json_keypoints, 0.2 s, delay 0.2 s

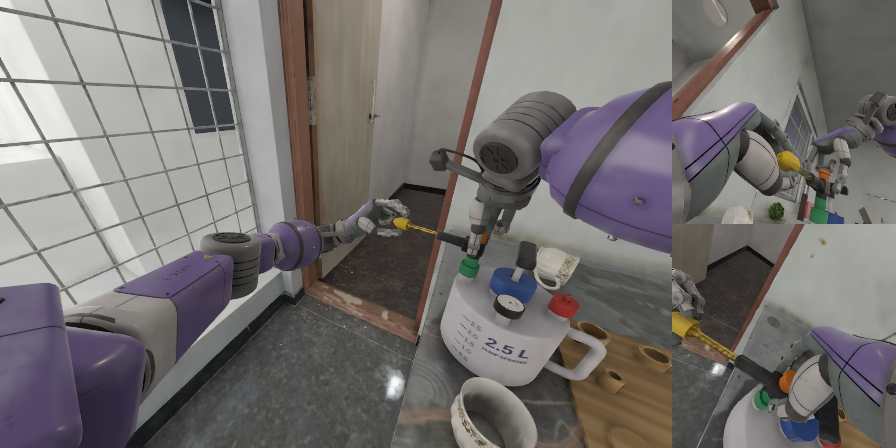R 629 90 219, 0 0 -100, 100 1 0, 35, tips 15 22 124, 24 73 125, 6 72 125, -10 40 66. L 632 240 209, -2 -100 2, -63 -1 -78, 23, tips 15 -27 124, 24 -66 125, 6 -65 125, -10 -42 57. Base. Head 40 28. Camera 192 59 448, 68 57 -47, 64 -76 0
{"right": {"points": [628.7, 90.8, 339.4, 601.1, 90.3, 219.3, 656.5, 90.7, 219.4], "thumb": [15.1, 21.9, 124.2], "index": [23.9, 72.5, 125.3], "middle": [6.1, 72.0, 125.2], "ring": [-9.9, 40.3, 66.4]}, "left": {"points": [634.3, 360.4, 206.2, 618.6, 240.4, 192.0, 645.6, 240.6, 225.6], "thumb": [15.5, -27.2, 124.0], "index": [24.4, -65.9, 125.3], "middle": [6.4, -64.5, 124.9], "ring": [-10.4, -41.7, 56.9]}, "base": [0.0, 0.0, 0.000], "head": [0.700, 0.488]}

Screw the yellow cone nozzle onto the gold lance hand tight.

{"right": {"points": [628.6, 90.9, 339.4, 601.0, 90.3, 219.4, 656.6, 90.7, 219.4], "thumb": [15.4, 20.9, 124.3], "index": [24.4, 72.2, 125.3], "ring": [-9.9, 40.3, 66.5]}, "left": {"points": [635.7, 360.7, 206.1, 609.0, 241.0, 201.7, 657.8, 240.4, 215.5], "thumb": [15.5, -24.3, 124.0], "index": [23.4, -69.8, 125.3], "middle": [6.4, -69.3, 124.9], "ring": [-10.4, -40.5, 64.7]}, "base": [0.1, -0.2, 0.000]}
